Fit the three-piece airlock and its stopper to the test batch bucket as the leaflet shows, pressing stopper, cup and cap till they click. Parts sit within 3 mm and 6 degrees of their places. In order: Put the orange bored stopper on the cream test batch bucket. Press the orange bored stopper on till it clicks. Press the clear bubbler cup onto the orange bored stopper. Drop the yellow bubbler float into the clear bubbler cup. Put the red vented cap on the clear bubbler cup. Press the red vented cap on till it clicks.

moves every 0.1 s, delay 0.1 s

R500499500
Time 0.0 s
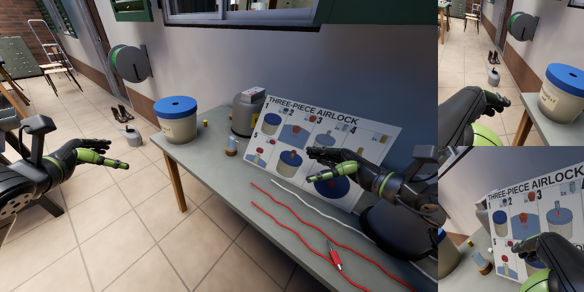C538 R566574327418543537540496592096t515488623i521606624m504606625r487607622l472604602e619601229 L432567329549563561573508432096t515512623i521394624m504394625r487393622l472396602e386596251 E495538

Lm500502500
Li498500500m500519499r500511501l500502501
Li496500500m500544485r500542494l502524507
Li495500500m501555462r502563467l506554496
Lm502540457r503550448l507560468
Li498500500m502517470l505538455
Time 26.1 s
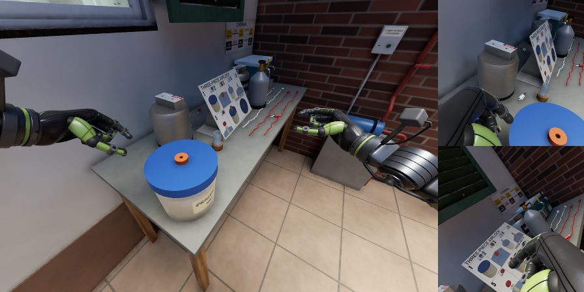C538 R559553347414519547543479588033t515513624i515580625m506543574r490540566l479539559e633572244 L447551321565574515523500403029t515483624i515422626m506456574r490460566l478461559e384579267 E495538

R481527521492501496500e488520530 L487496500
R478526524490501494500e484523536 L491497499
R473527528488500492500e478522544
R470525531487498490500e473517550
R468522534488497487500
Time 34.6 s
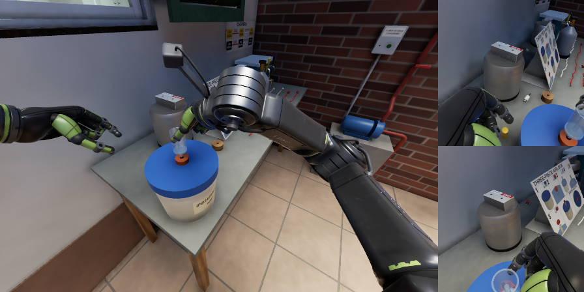C538 R477552331433574508512500599019t515523624i515569625m507545562r490542556l478542551e569559314 L442550321565574515522500403029t515483624i515422626m506456574r490460566l478461559e383579264 E495538

R502512499
R502511499
R501509499
hold
R501501499
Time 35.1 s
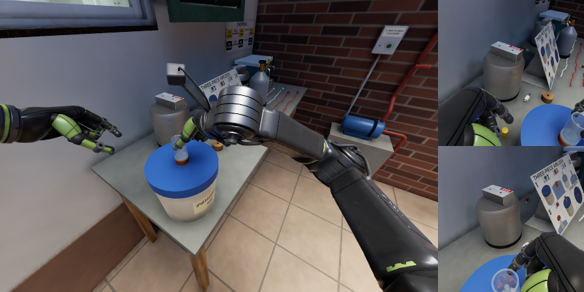C538 R477558331433574508512500599019t515523624i515569625m507545562r490542556l478542551e571563313 L442550321565574515522500403029t515483624i515422626m506456574r490460566l478461559e383579264 E495538

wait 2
R502501499t501517496i503483495m500500501r500501500
R502504499t502529491i505472490r500500501l501500501
R501506499t503538485i506463484
R501508500i506463483r500501500
R501510500l500500499
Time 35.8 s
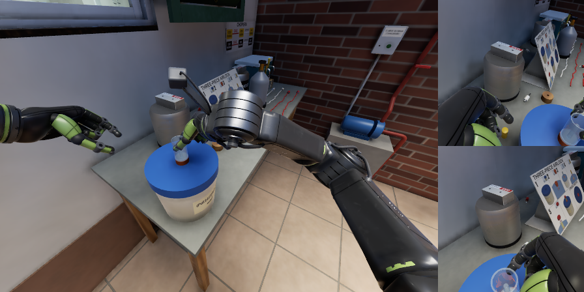C538 R478559331433574508512500599018t516524624i517568625m507545563r490542557l479542552e572564313 L442550321565574515522500403029t515483624i515422626m506456574r490460566l478461559e383579264 E495538

R501512499t502538485r500501499
Rm500500499
hold
hold
R501499500500500500500
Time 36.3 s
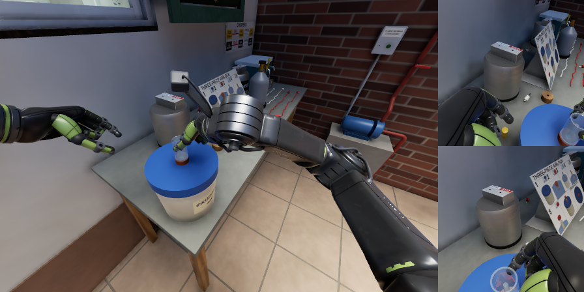C538 R478559331432573509512499599017t518524624i516568625m507545563r490543556l478542551e572565313 L442550321565574515522500403029t515483624i515422626m506456574r490460566l478461559e383579265 E495538

hold
R501501500t503538484
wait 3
R501499499500500500500
hold
hold
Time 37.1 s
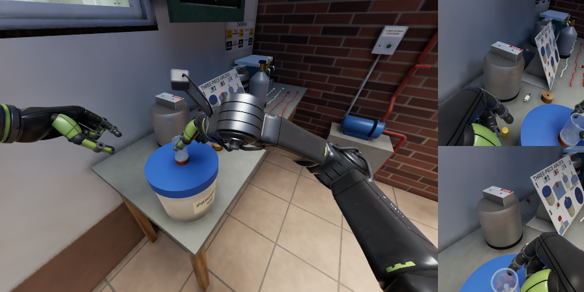C538 R478559331432573509511499599017t516524624i515568625m507545562r490543556l478542551e572564313 L442550321565574515522500403029t515483624i515422626m506456574r490460566l478461559e383579264 E495538

hold
R501499499
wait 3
Rt502528491i504473491 Lt500498500i500502500
Rt500508498i501492498 Lt500499500i500501500
Rt500499500i500501500
Rt500497500i500503500
Rt500494500i500505500m500500501
Rt500489500i501512500m500499505r500500503l500499501
Rt500491500i501508500m500499506r500498506l501498505
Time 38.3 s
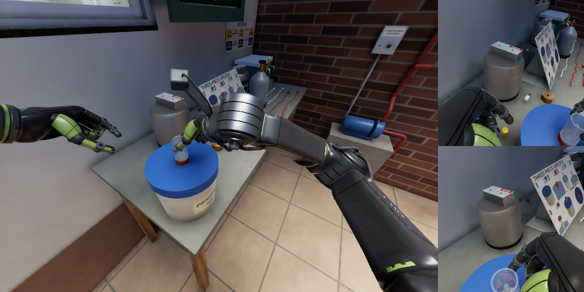C538 R478559331432573509511499599025t516519624i514573625m507545563r490543556l478542551e572564313 L442550321565574515522500403028t515483624i515423626m506456574r490460566l478461559e383579264 E495538

Rt499496500m500500506r500496505l500499504
Rt499500500m500500506r500498505l500499503
Rm500499505r500499504l501498503
Rt500501500
R502500499m500500502r500500502l501499502
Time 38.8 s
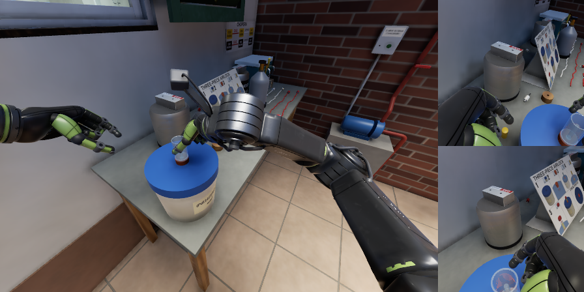C538 R478559331432573509512499599034t515513624i515580625m507544573r490540564l479538557e572564313 L442550321565574515522500403028t515483624i515423626m506456574r490460566l478461559e383579264 E495538

R503499499 L501500500
R505494498l500501501 L500505503500499500500
R509488498 L498512507
R516481498l500501501 L495521513501499499500
R524477499 L493529518501498498500
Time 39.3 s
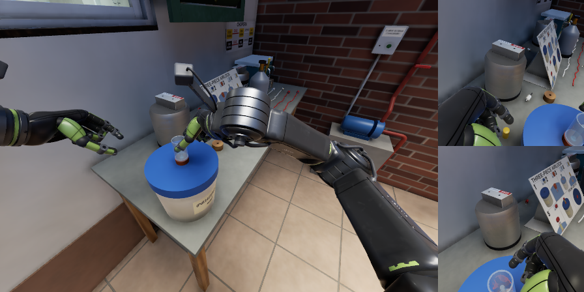C538 R480556331432573509512499599034t515513624i515580625m507544574r490540566l479539559e574563313 L441554323565574516523500403028t515483624i515423626m506456574r490460566l478461559e383581263 E495538

R534480501l500500501 L493536522501497498500
R542485502499500500500 L494539524501496498500
R544485503 L495541525501496498500
R542483504e531498487 L496541525501496499500
R537485504e525501488 L496542525501496499500
